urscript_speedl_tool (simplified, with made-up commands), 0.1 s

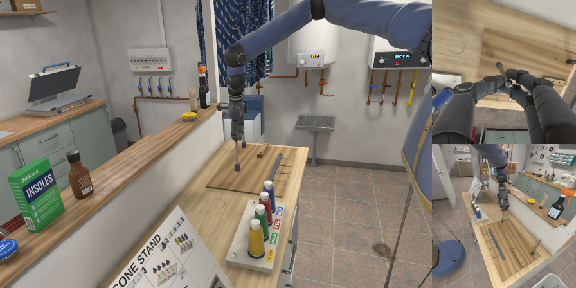R 56 504 1250, -3 99 13, 21 -12 97, 0, tips 0 -11 175, 15 13 179, -15 1 174. Base. Camera 1600, -3 39 92, 100 7 0

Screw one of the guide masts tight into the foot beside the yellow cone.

speedl(in_tool([0.028, -0.365, -0.030, 0.07, 0.22, -1.24]), a=5)
rq_move(255)
set_thumb([0.000, 0.000, 0.000])
set_index([0.000, 0.000, 0.000])
set_middle([0.000, 0.000, 0.000])
set_base([0.000, 0.000, 0.00])
